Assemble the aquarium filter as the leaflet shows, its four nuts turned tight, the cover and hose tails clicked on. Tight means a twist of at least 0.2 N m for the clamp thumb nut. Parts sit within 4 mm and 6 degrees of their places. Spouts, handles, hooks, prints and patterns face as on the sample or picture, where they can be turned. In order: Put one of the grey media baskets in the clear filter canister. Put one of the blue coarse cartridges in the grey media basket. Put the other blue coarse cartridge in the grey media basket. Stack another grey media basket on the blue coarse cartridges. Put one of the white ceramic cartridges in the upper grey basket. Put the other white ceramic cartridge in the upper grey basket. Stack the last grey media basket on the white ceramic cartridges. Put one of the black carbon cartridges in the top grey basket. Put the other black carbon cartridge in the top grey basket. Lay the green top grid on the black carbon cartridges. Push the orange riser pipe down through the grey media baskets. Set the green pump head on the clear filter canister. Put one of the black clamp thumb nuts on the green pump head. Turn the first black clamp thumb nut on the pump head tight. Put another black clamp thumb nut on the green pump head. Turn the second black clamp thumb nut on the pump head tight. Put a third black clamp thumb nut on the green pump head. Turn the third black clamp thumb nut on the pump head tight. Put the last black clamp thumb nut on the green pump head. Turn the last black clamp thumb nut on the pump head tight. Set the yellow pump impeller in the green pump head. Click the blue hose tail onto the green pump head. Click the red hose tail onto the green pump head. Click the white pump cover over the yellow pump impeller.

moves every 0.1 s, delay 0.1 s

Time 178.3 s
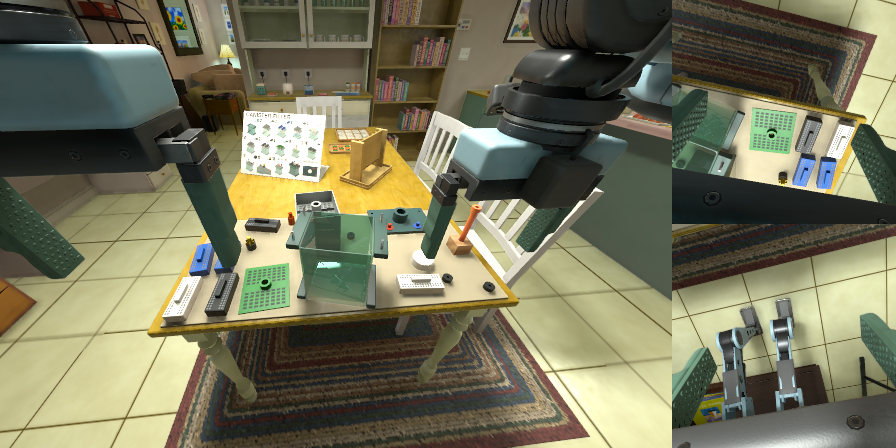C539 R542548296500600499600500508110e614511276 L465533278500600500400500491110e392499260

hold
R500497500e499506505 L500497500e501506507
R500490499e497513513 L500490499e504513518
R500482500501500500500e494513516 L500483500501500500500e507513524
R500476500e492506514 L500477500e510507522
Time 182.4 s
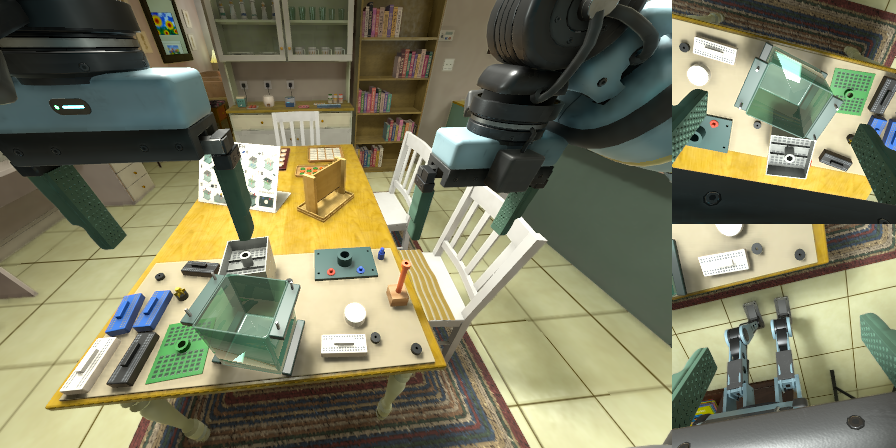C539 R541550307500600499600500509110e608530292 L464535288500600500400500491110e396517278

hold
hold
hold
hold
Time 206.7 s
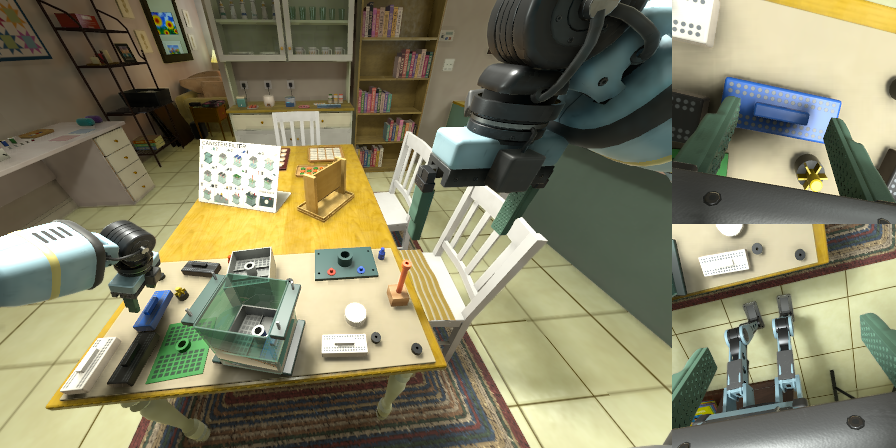C539 R541550307500600499600500508110e608530292 L371635338467594498491499600065e377553269

hold
hold
L500508500
L500516500500501501500
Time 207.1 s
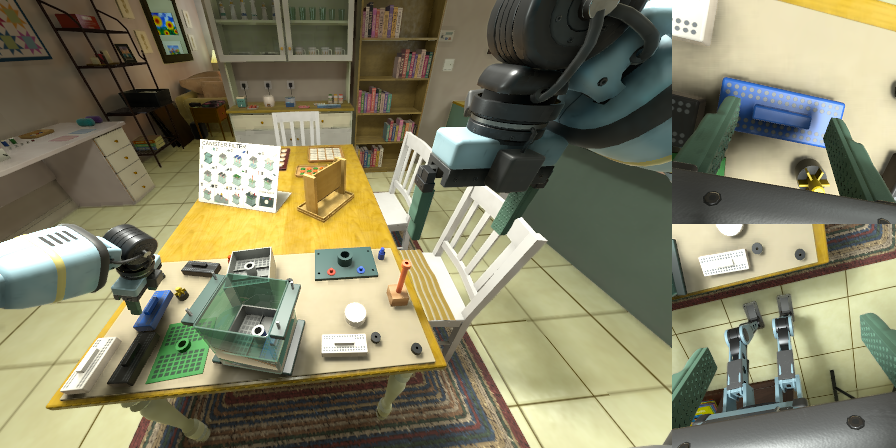C539 R541550307500600499600500508110e608530292 L370637338467594498491499600065e377553269

L501518500
L501514500
L500507500
L500502500
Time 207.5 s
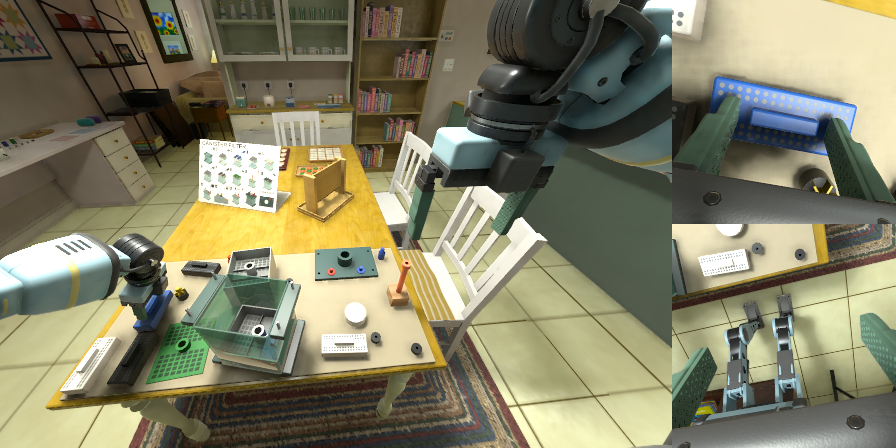C539 R541550307500600499600500508110e608530292 L371643338466594498492499600065e378557270

hold
L500501500500500500460
L500500500500500500460
L500500500500500500460
L500500500500500500490
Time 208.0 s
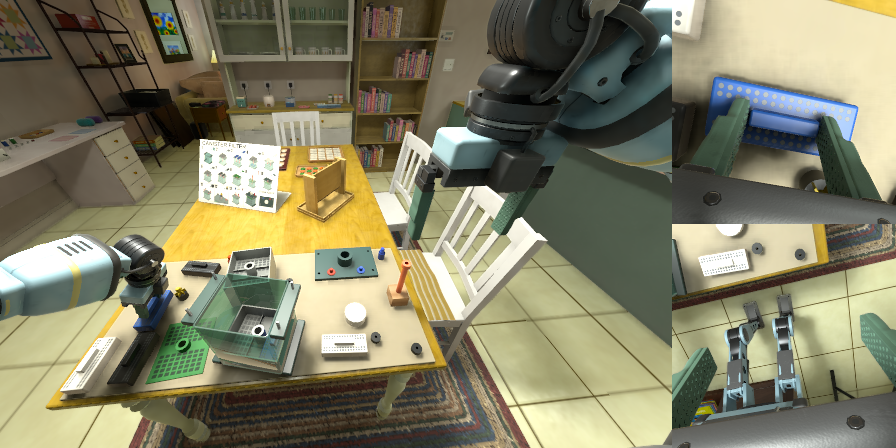C539 R541550307500600499600500508110e608530292 L370644338466594499492499600050e379557270

L500500500500500500490
L500500500500500500490
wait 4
L500488500
L500473500
L501456500
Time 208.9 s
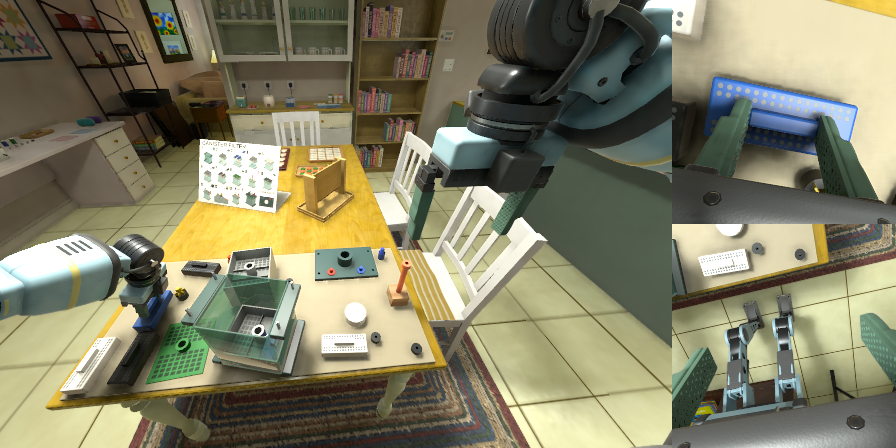C539 R541550307500600499600500508110e608530292 L370642338466594498492499600049e378556270

L501444500e491470492
L504435500
L508433498499501500500
L518437495499503500500
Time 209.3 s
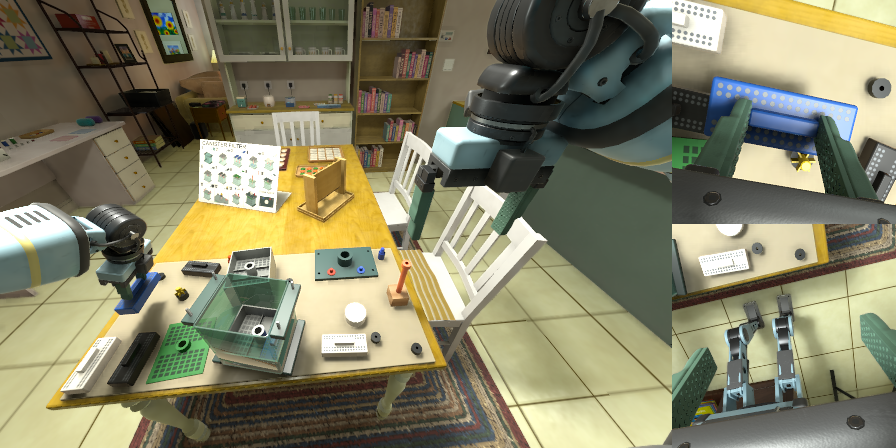C539 R541550307500600499600500508110e608530292 L371619338466594499492498600049e374545266

L530442493500504500500
L542450490500505500500
L551460487499505499500e505479501
L558471485499506499500e509481506
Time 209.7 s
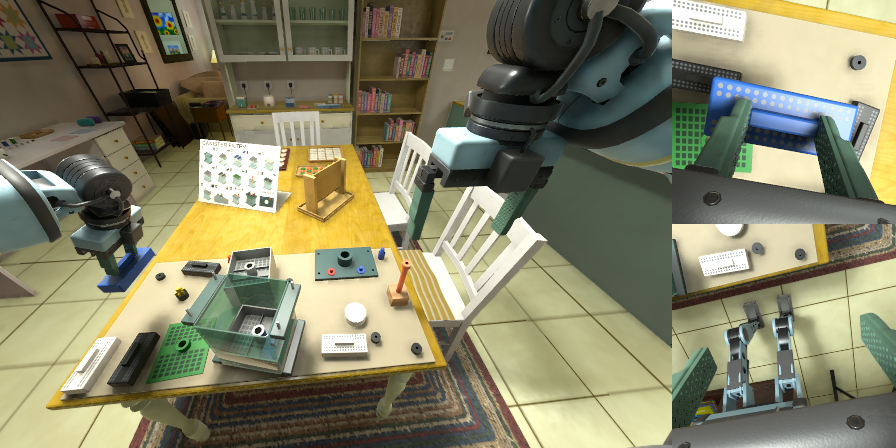C539 R541550307500600499600500508110e608530292 L383593335466594501499498600049e372534263

L563479484500506500500e512485510
L566488483500506500500e515489514
L567494483499505499500e520491519
L568502483499505499500e525493523
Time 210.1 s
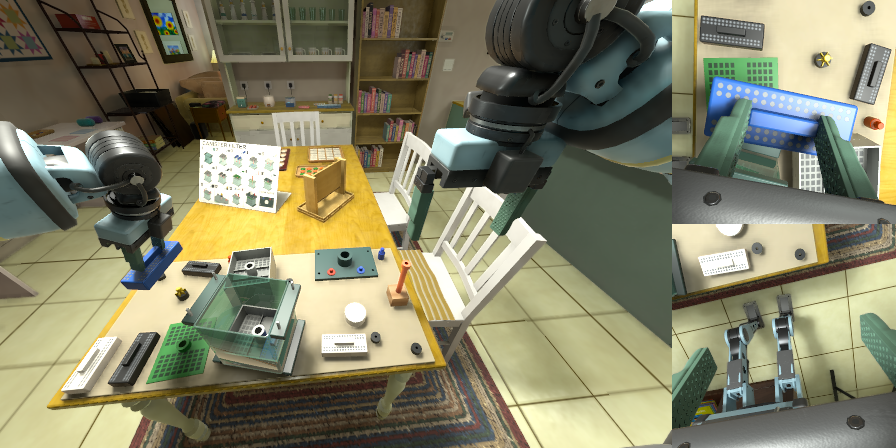C539 R541551307500600499600500508110e608530292 L409584327466594504507499600049e377528267

L565507484500505500500
L556514485500504500500
L544520488
L525528493
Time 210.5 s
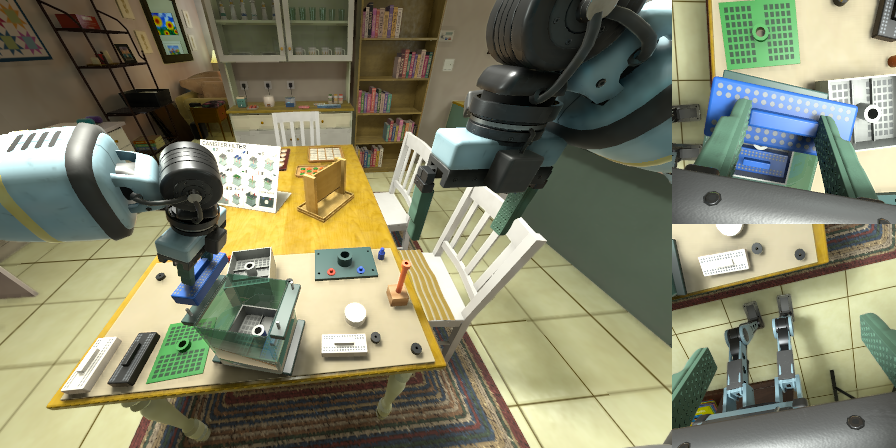C539 R541551307500600499600500508110e608530292 L436586320466594506514499599049e389526277

L509534498
L500537500
L498536500e501515504
L498536500e502515504
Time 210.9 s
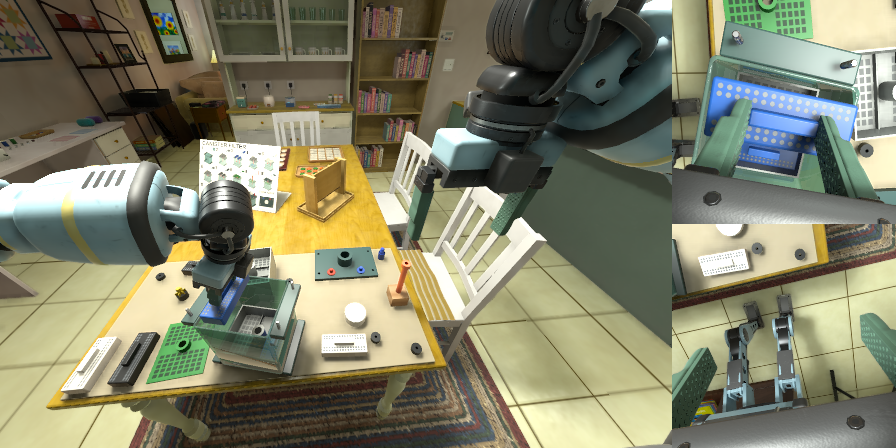C539 R541551307500600499600500509110e608530292 L443600318467594505514500599049e393533281

L499537500e502518504
L499536501e502519504
L499535500e502518503
L498531500e503516503
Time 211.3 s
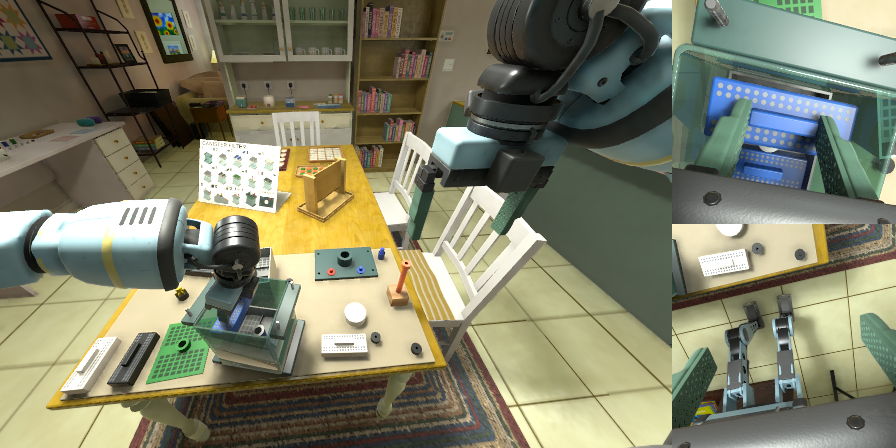C539 R541550307500600499600500508110e608530292 L442616318467594505514500599049e394540283

L499523500
L500515499
hold
hold
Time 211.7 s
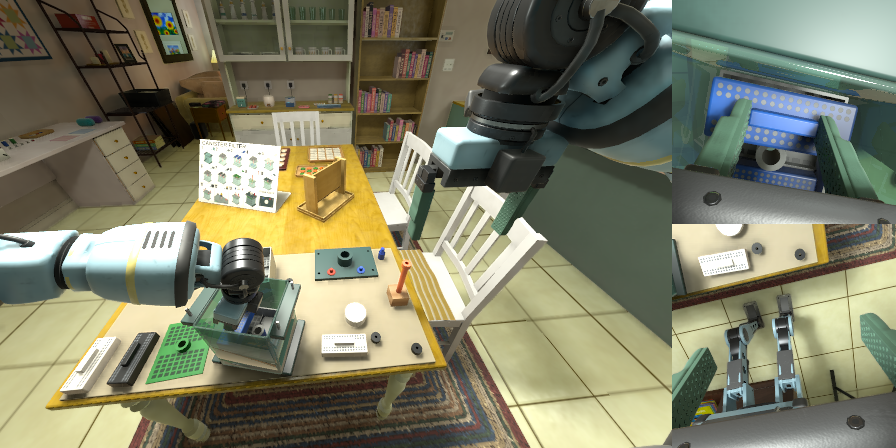C539 R541550307500600499600500508110e608530292 L442626318467594505514500599049e395545284

hold
L499505501500501500500
L499510501
L499511500
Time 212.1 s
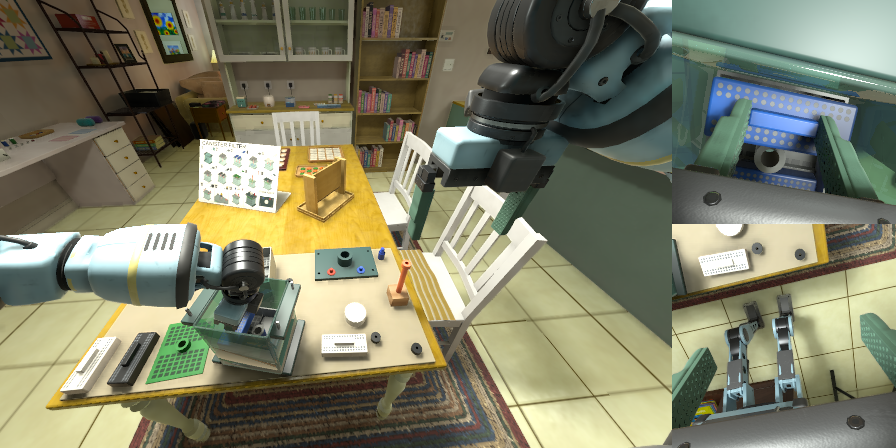C539 R541550307500600499600500508110e608530292 L442628318467594505515500599049e395546284

L500509500
hold
L500501500
hold
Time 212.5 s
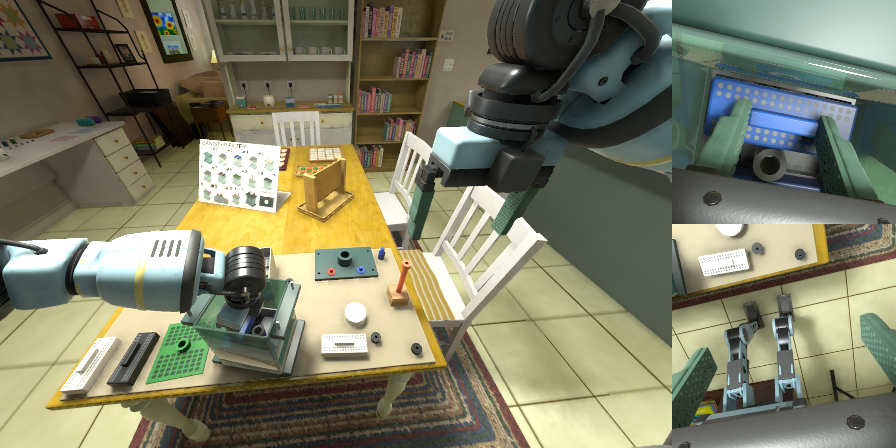C539 R541550307500600499600500508110e608530292 L442631318467594506515499599049e396548284

hold
L500508500
L500515500499500500500
L500517499
L500513500
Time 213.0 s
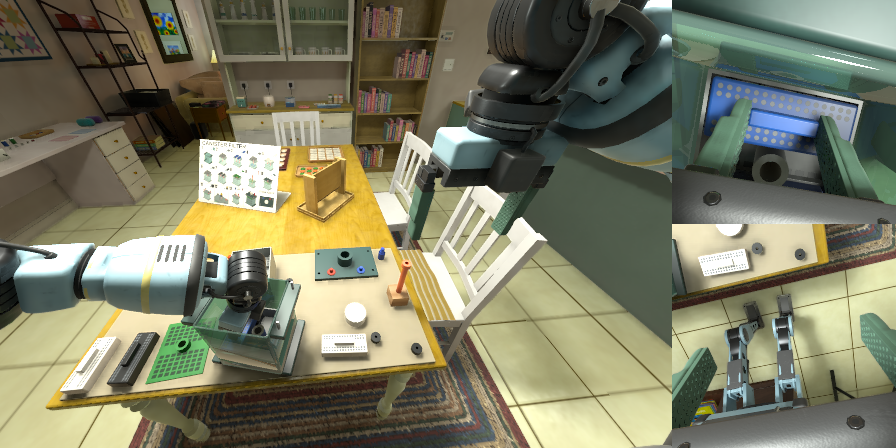C539 R541550307500600499600500508110e608530292 L442635318467594505515500599049e396550285

L500511500
L500509500
L500505500
hold
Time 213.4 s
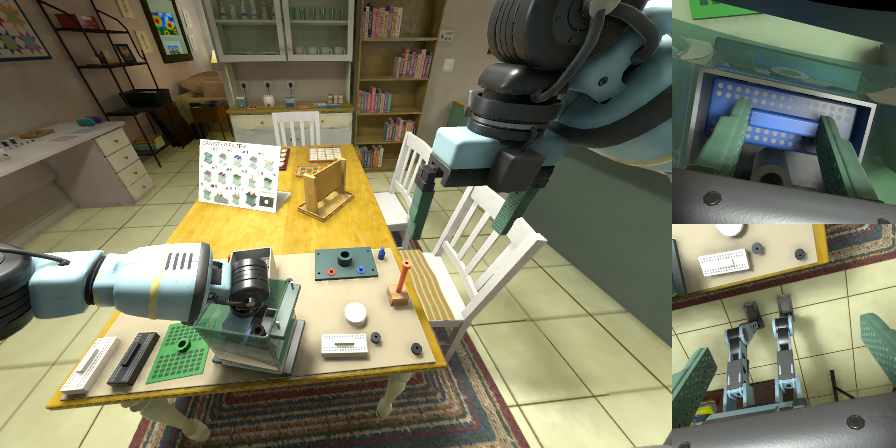C539 R541550307500600499600500508110e608530292 L442640318467594505515500599049e397553285

hold
L500501499500501500513
hold
hold
hold
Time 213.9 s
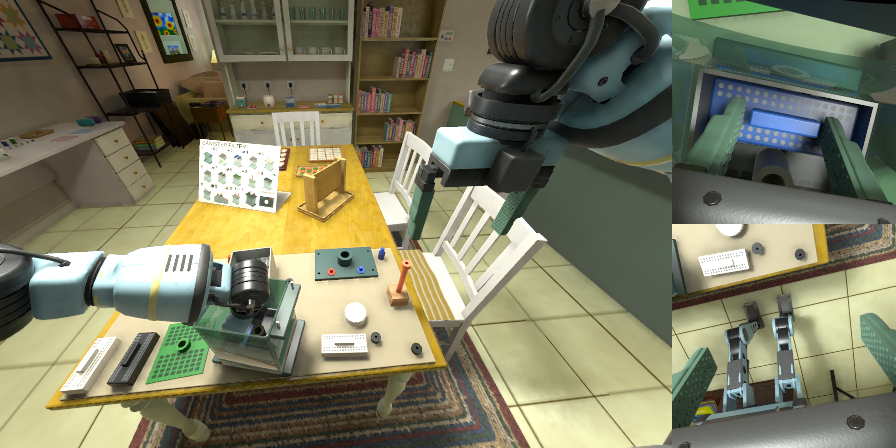C539 R541550307500600499600500508110e608530292 L442640318467594506516500599062e397553285

hold
hold
L500490500
L500478501
L501461501e495475498
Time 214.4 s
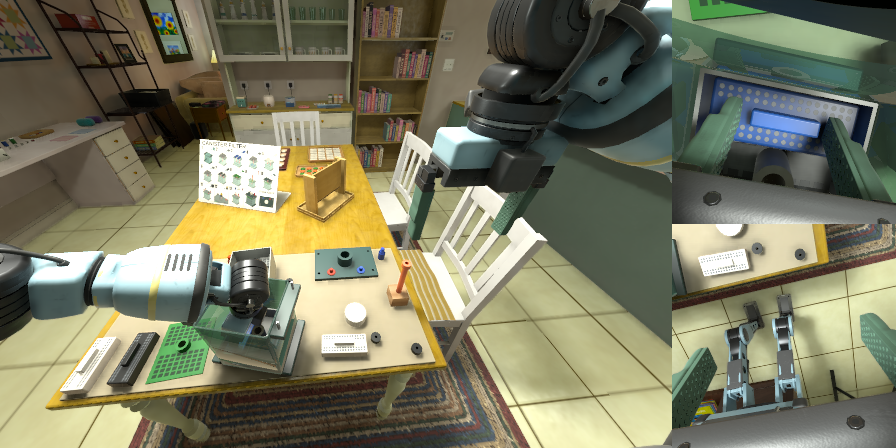C539 R541550307500600499600500508110e608530292 L442638318467594505516500599062e397553285

L500448500e493468496
L500437501e491466493
L502435502499503500500e492467492
L508448510499519498500e495472493
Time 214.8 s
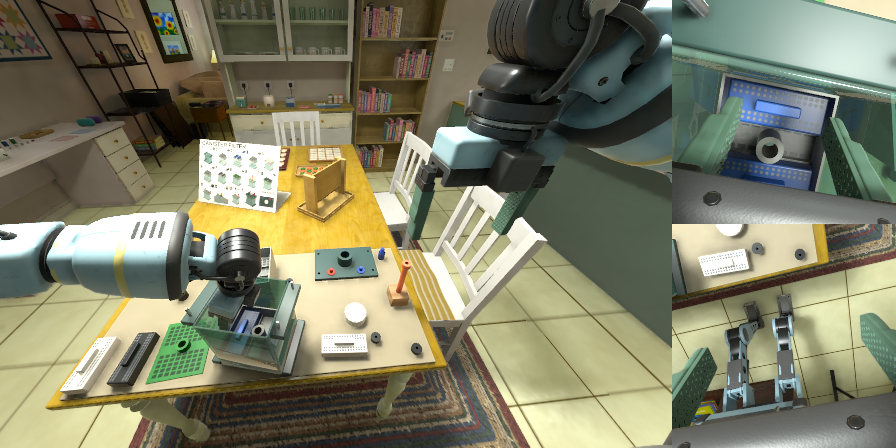C539 R541550307500600499600500508110e608530292 L442617318467594506516500599062e393540283

L516463519498537495500e498480495
L520479523496547494500
L520489523495550495484
L520496522495550496500
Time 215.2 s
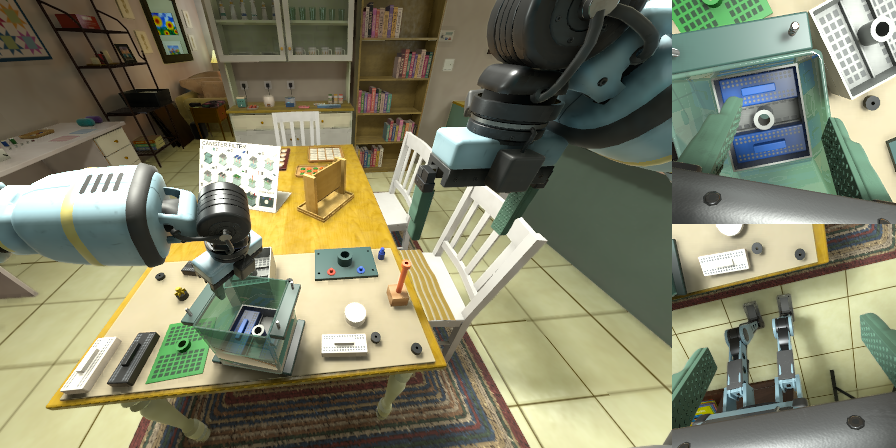C539 R541550307500600499600500508110e608530292 L448599325478596516560500580062e392532281

L520498521494550496500
L520500520493549498500
L519502519494547499500
L518504518494547500500e517506511
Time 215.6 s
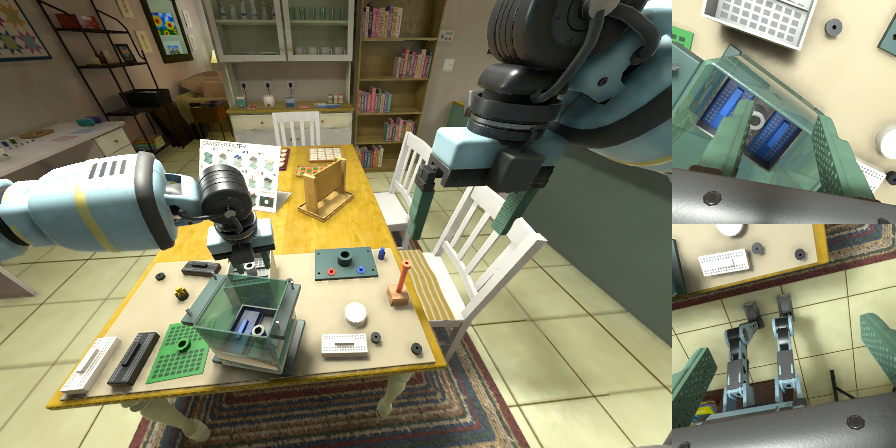C539 R541550307500600499600500508110e608530292 L457598334496599516598501518046e394535282

L517507517493547501500e522508513
L516510517494547502500e525511514
L516513517494548503500e529513514
L514518516496543504500e530513513
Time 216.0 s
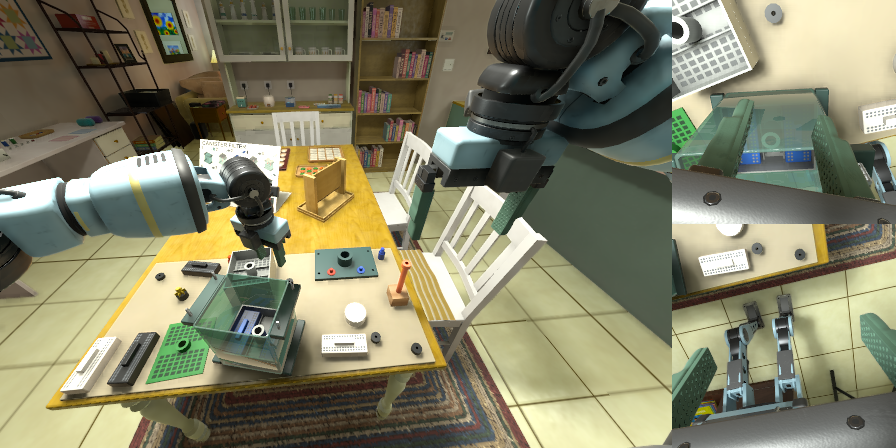C539 R541550307500600499600500508110e608530292 L464601342503600506587500450046e403539288

L510523512497530503500e524513509
L505522507499517501500
L502511503
hold
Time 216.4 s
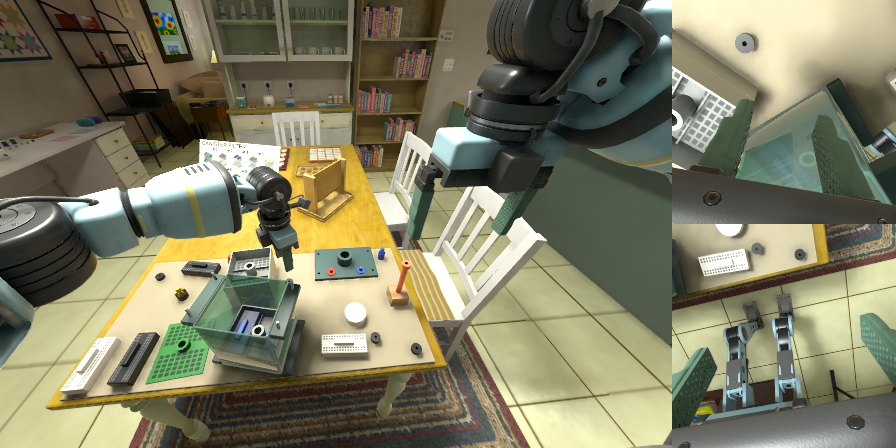C539 R541550307500600499600500509110e608530292 L469610347501600501555500416046e413544292

L500500500500500501500
hold
L500500500500500500500
B501502500
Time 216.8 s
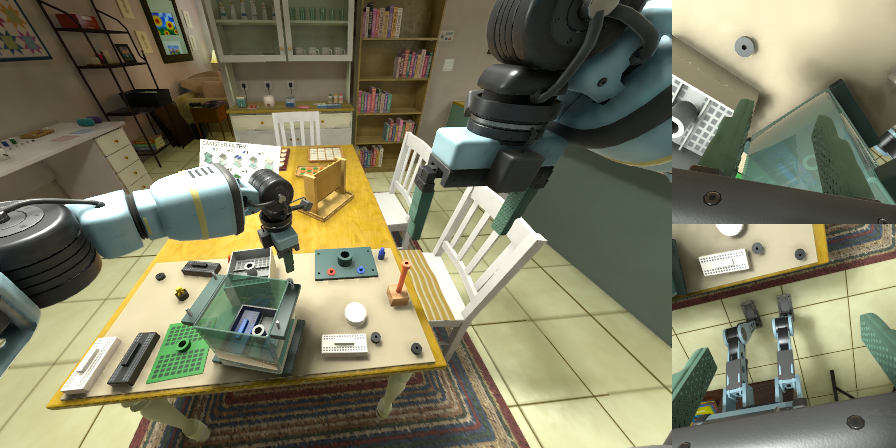C539 R541550307500600499600500508110e608530292 L469610347500600501554500416046e414545293

B506506500
B513513500
B519520500
B525526500
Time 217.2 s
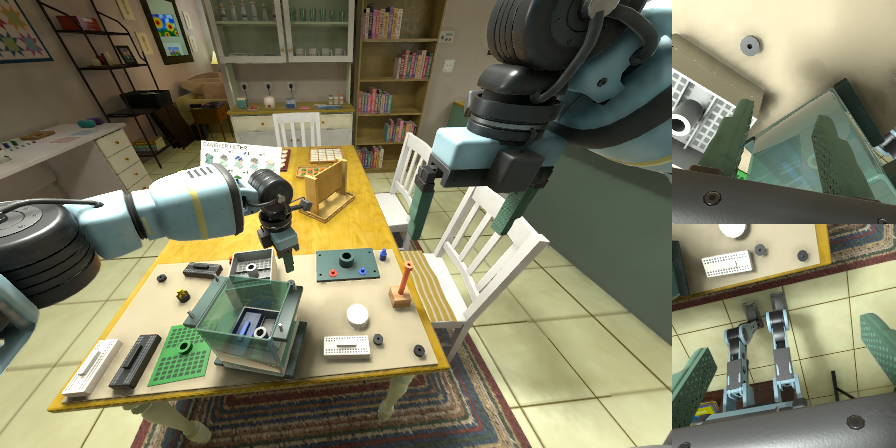C538 R541550307500600499600500509110e607530293 L469610348501600501554501416046e413545293

B529530500
B531532500
B532533500
B531532500
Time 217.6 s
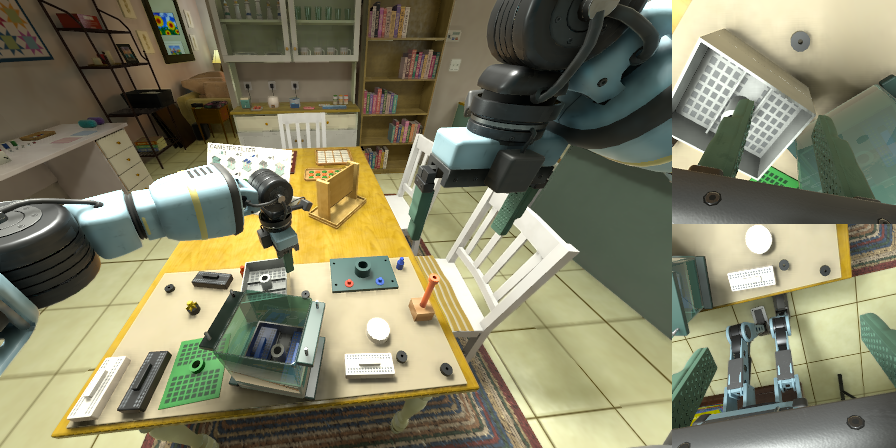C539 R541550307500600499600500508110e608530292 L469610347501600501554500416046e414545292

B528529500
B524524500
B518518500
B511511500
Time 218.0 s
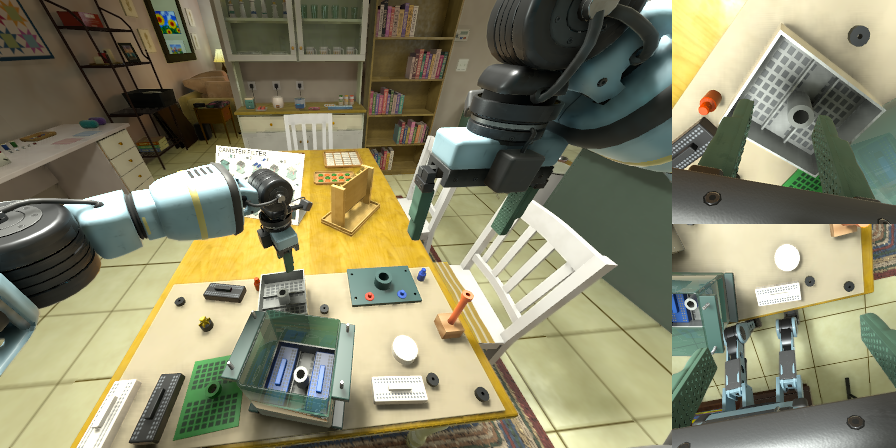C539 R541550307500600499600500508110e609530292 L469610347501600501554500416046e415545292

hold
L502499498
hold
hold
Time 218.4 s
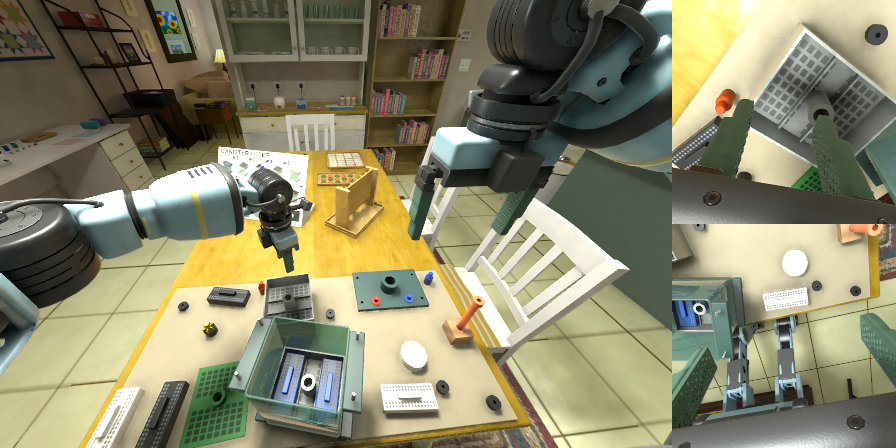C539 R541550307500600499600500508110e608530292 L469610347501600501554500416046e414545292

hold
hold
hold
hold
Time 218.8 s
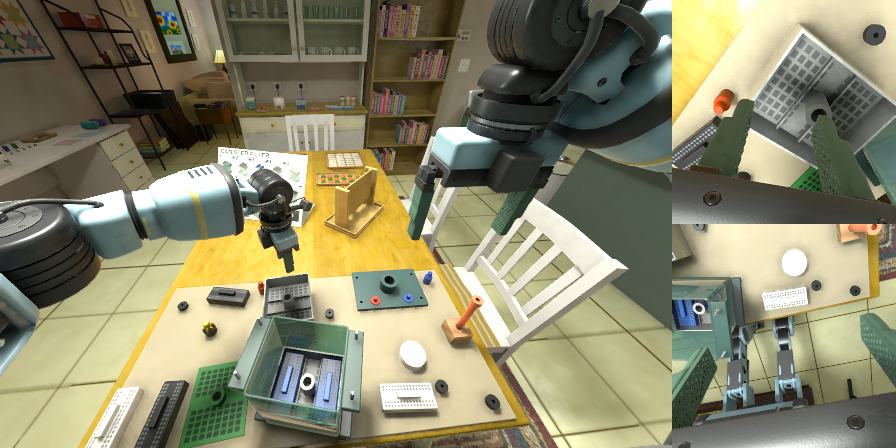C539 R541550307500600499600500508110e608530292 L469610347501600501554500416046e414545292

L501500491
L501502482
L501514474
L502527471
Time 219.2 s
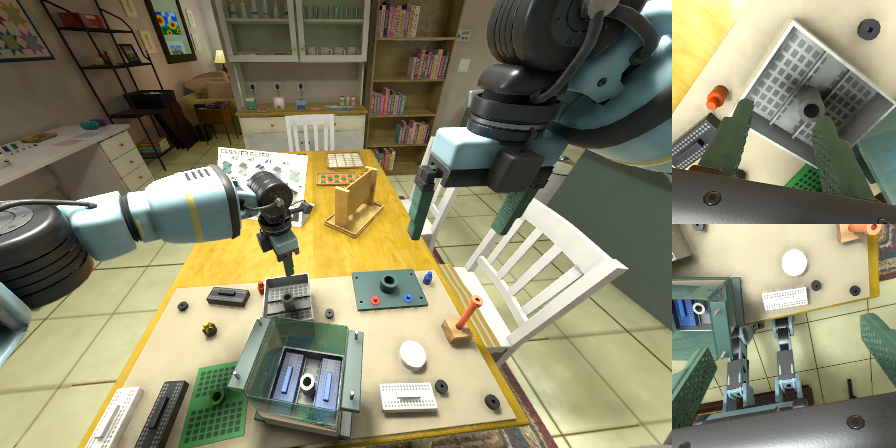C539 R541550307500600499600500509110e608530292 L469611343501600501554500416046e411544291

L502530478
L501524490
L500514496
hold
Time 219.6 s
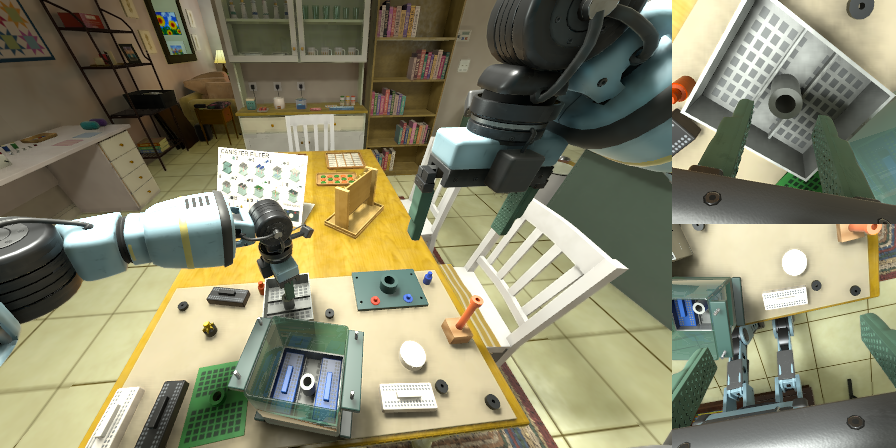C539 R541550307500600499600500508110e608530292 L470621335501600501554500416046e408549290

L500500500
hold
L500501500
L500507500499500500500
L500513500
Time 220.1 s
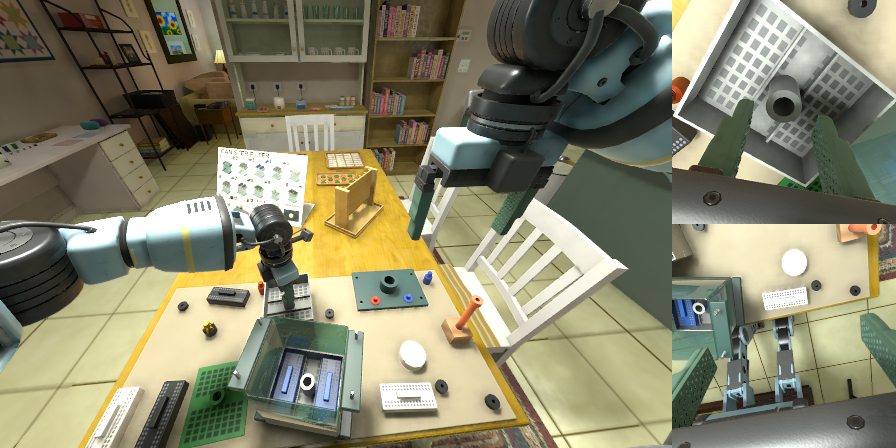C539 R541550307500600499600500508110e608530292 L470623334501600501554500416046e407550290

L500515500
L500514501
L500513500
L500511500
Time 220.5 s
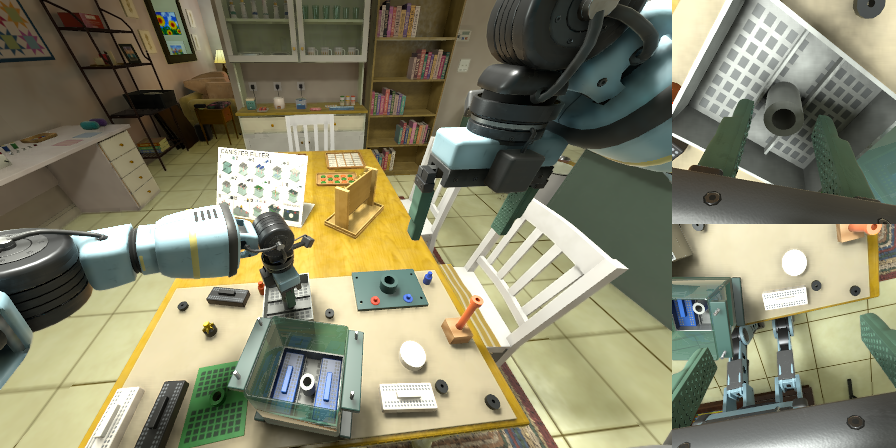C539 R541550307500600499600500508110e608530292 L470629334501600500554499416046e409553290

L500506500
L500503500
hold
L500500500500500500460
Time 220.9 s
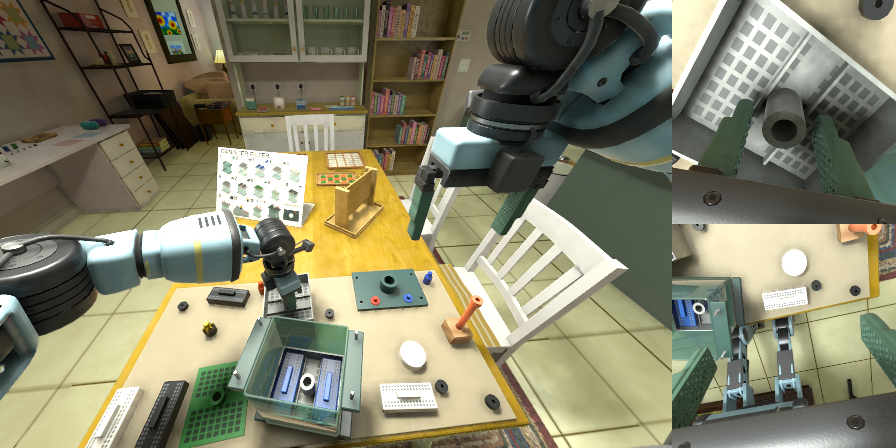C539 R541550307500600499600500508110e608530292 L470632334501600500554499416046e409555290

L500499500500500500460
L500499500500500500460
L500500500500500500471
hold
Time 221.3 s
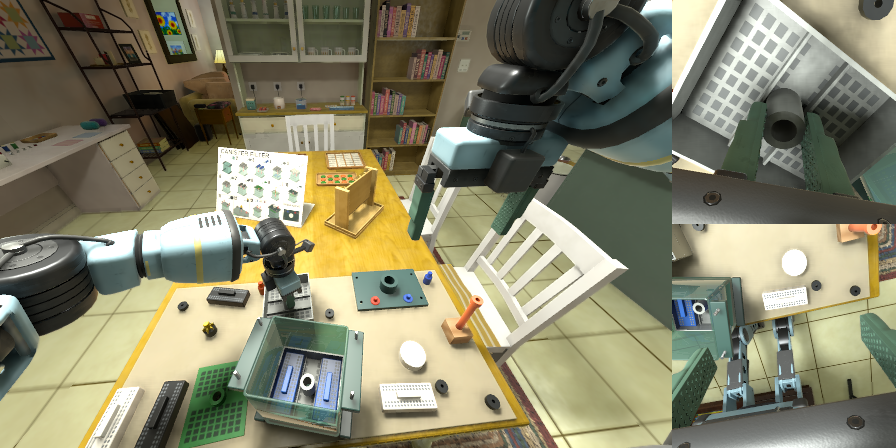C539 R541550307500600499600500508110e608530292 L470632334501600500554499416027e409555290

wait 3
L500488502500501500500
L501474505500503500500
L503456508500513500500
L505443509500525500500
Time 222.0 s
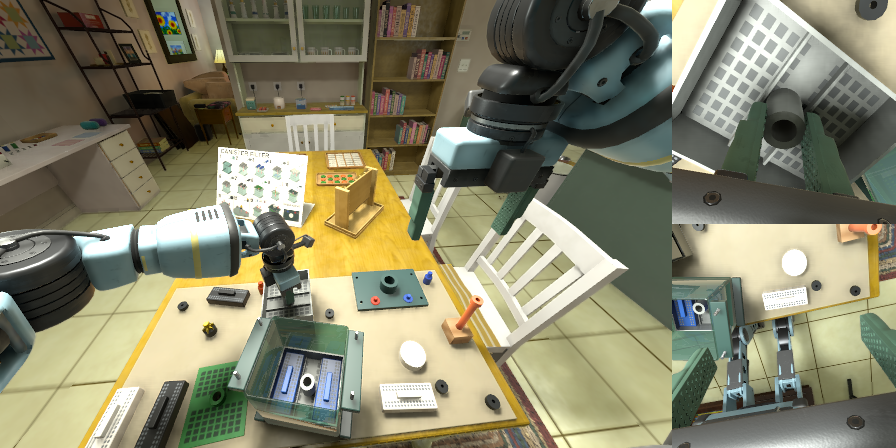C539 R541550307500600499600500508110e608530292 L470627335501600500552499415027e409553290

L508436503500536500500
L510437493499545500500e502467499
L513442478500550500500e497469496
L515451464500550500500e494474494
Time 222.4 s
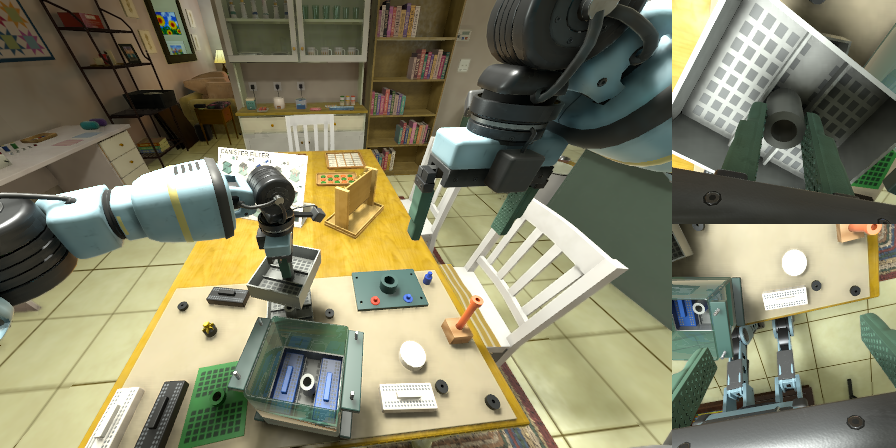C539 R541550307500600499600500508110e608530292 L473601336501600500503500400027e410539291

L516465452500549500500
L516478444499549500500
L516493439499549500500
L515503439500547500500
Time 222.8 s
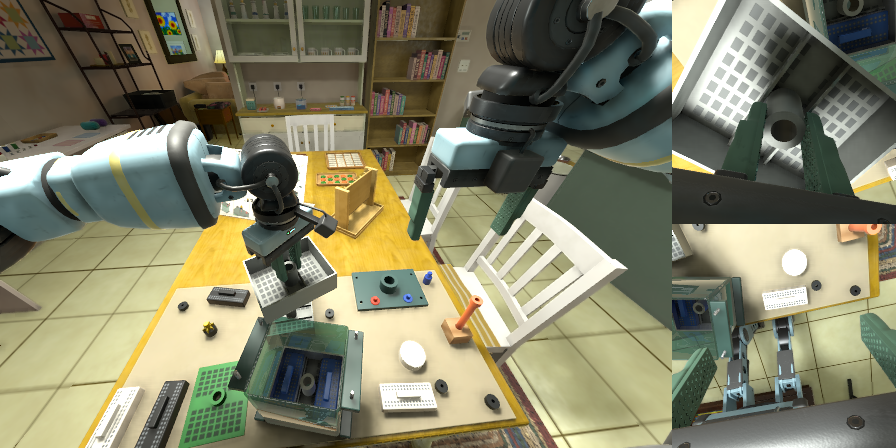C539 R541551307500600499600500508110e608530292 L480585316500600500434500425027e407531288

L513512445500537500500e503505502
L511518455499524500500e504505503
L507522471499512500500
L504520485499504500500
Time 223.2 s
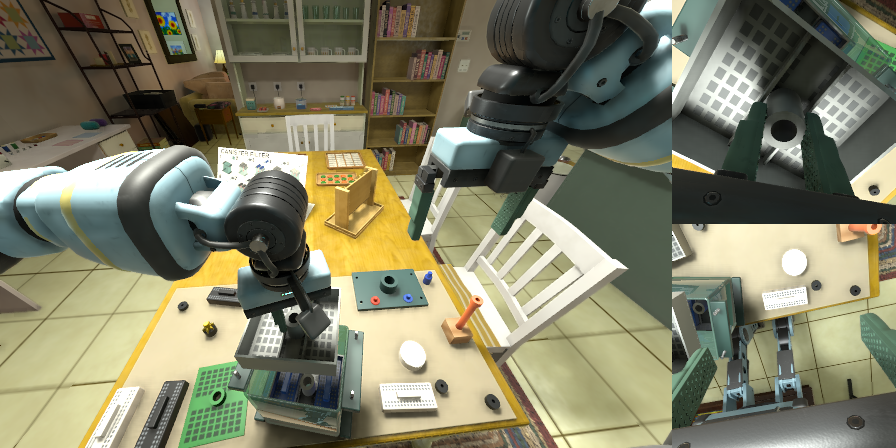C539 R541550307500600499600500508110e608530292 L485589292500600500404500472027e407533289

L502513494499501499500
hold
L499500500500500500500
hold
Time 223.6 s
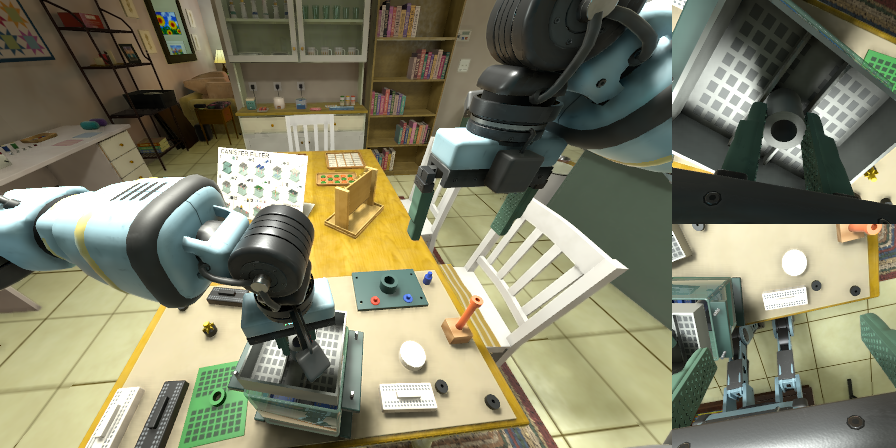C539 R541551307500600499600500508110e608530292 L486595288501600499403500476027e408536289

L500501500
L500506500
L500511500
L500511500
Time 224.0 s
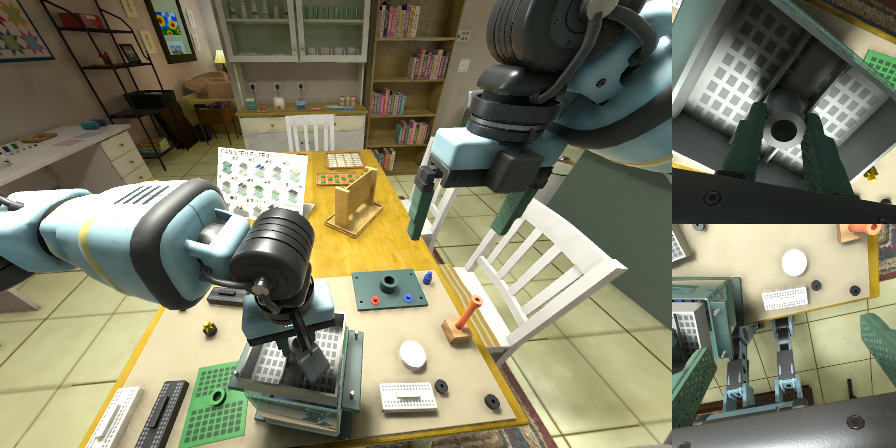C539 R541551307500600499600500508110e608530292 L486596288500600499403500476027e408536290

L501509500
L501506500
hold
hold
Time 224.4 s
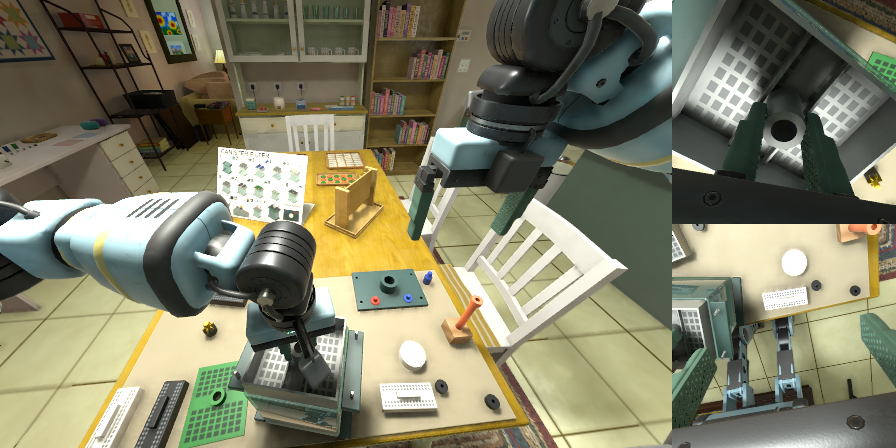C539 R541551307500600499600500508110e608530292 L486600288500600499403500476027e408539290

hold
L500511500
L500522500
L500529500
L500532500
